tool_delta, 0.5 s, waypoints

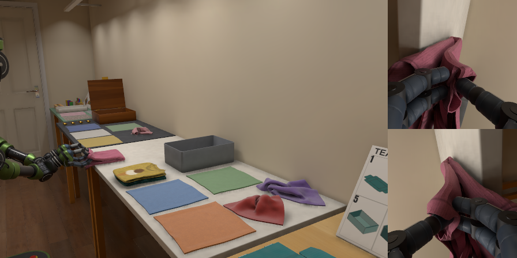R -571 496 1652, 82 17 55, -19 98 -3, 0, tips 0 -6 142, 12 8 145, -12 8 145. L -621 496 1752, 89 17 43, 12 -98 15, 7, tips 0 12 145, 12 -12 146, -12 -12 147. Base. Camera 538, -1 21 98, 100 3 0

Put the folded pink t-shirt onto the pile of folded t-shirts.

R500499499500500500517t500488504i500508502m500509502 L500502499500500500509t500504501i500495501m500496501 B500500500
